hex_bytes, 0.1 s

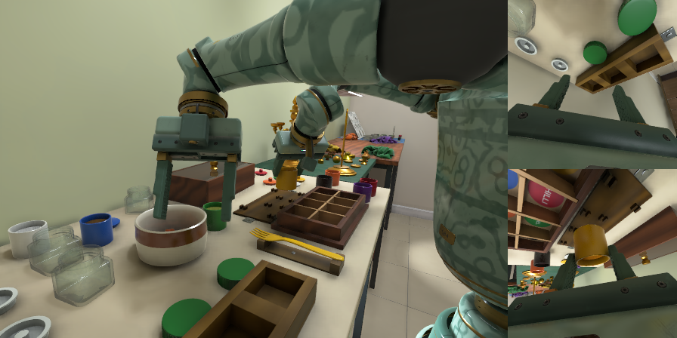R 90 150 639, -17 76 63, -97 0 -26, 52. L -73 127 308, -1 87 -50, 100 0 -1, 72. Base. Camera 265, 1 22 97, 100 -3 0

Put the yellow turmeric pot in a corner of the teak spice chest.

8FB7FF7728227EE8179E6800800800800800800596800800800
